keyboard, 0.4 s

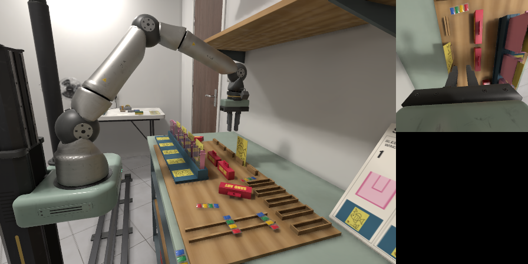R 152 196 819, 0 100 -1, -95 -1 -31, 20. Base. Camera 364, 1 26 97, 100 -3 0

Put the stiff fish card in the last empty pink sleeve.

> d10 f15 s9
